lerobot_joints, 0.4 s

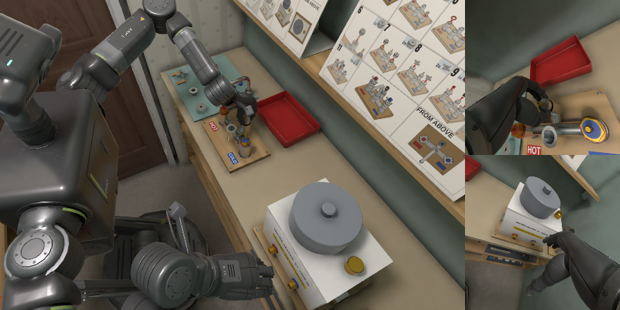R joints 88 82 -59 138 -102 86 -125, 362 -293 236, 0 0 -100, 100 0 0, 96, tips 15 -12 123, 21 106 124, 4 106 125, -13 107 122, -28 104 102. L joints 115 44 -125 115 59 -78 113, 493 248 94, 0 0 -100, -80 -60 0, 21, tips 15 -29 125, 23 -65 125, 6 -65 125, -10 -43 56, -22 -42 51. Torso joints 257. Base. Camera 347 -406 834, 8 56 -82, 99 -17 -2
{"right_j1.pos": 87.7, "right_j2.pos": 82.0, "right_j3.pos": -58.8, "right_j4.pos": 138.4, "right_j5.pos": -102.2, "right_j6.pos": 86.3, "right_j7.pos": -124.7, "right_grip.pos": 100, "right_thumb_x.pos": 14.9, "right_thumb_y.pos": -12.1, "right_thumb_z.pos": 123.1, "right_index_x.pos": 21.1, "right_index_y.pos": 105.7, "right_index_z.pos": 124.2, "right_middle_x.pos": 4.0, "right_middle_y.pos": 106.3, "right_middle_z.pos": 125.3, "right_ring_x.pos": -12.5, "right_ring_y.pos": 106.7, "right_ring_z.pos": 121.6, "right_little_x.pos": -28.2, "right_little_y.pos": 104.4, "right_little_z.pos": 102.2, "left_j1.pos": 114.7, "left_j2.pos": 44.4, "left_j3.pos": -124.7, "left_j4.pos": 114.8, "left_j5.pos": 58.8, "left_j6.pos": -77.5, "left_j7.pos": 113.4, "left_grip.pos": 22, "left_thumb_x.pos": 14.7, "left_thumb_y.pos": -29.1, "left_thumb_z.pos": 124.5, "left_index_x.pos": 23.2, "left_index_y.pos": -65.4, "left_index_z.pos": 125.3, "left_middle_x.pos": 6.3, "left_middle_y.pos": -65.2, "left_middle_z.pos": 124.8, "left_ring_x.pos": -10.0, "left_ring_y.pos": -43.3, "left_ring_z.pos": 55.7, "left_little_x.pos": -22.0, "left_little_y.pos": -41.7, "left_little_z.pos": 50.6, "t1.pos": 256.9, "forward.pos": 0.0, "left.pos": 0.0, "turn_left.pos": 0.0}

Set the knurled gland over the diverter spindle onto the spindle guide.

{"right_j1.pos": 87.6, "right_j2.pos": 82.0, "right_j3.pos": -58.9, "right_j4.pos": 138.4, "right_j5.pos": -102.4, "right_j6.pos": 86.2, "right_j7.pos": -124.7, "right_grip.pos": 100, "right_thumb_x.pos": 14.9, "right_thumb_y.pos": -12.0, "right_thumb_z.pos": 123.1, "right_index_x.pos": 21.1, "right_index_y.pos": 105.6, "right_index_z.pos": 124.3, "right_middle_x.pos": 3.9, "right_middle_y.pos": 106.3, "right_middle_z.pos": 125.3, "right_ring_x.pos": -12.6, "right_ring_y.pos": 106.7, "right_ring_z.pos": 121.6, "right_little_x.pos": -28.2, "right_little_y.pos": 104.3, "right_little_z.pos": 102.2, "left_j1.pos": 115.3, "left_j2.pos": 59.3, "left_j3.pos": -125.5, "left_j4.pos": 115.7, "left_j5.pos": 58.6, "left_j6.pos": -46.4, "left_j7.pos": 60.8, "left_grip.pos": 7, "left_thumb_x.pos": 17.4, "left_thumb_y.pos": -54.2, "left_thumb_z.pos": 116.3, "left_index_x.pos": 21.4, "left_index_y.pos": -51.9, "left_index_z.pos": 121.3, "left_middle_x.pos": 6.0, "left_middle_y.pos": -52.6, "left_middle_z.pos": 119.5, "left_ring_x.pos": -10.1, "left_ring_y.pos": -43.5, "left_ring_z.pos": 55.6, "left_little_x.pos": -21.3, "left_little_y.pos": -41.7, "left_little_z.pos": 51.4, "t1.pos": 258.0, "forward.pos": 0.0, "left.pos": 0.0, "turn_left.pos": 0.0}
